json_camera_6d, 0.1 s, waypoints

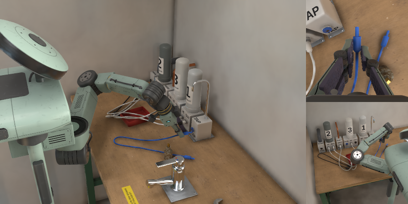R 116 126 1460, 46 66 60, -3 68 -73, 13. Base. Camera 949, 1 -86 -51
{"arm": {"position": [0.116, 0.126, 1.460], "rotation": [0.887, -0.318, -0.335, -0.030, 0.685, -0.728], "gripper": 0.013}, "base": [0.000, 0.000, 0.000]}

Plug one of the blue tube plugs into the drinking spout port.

{"arm": {"position": [0.096, 0.107, 1.501], "rotation": [0.950, -0.309, -0.032, 0.156, 0.562, -0.812], "gripper": 0.000}, "base": [0.000, 0.000, 0.001]}
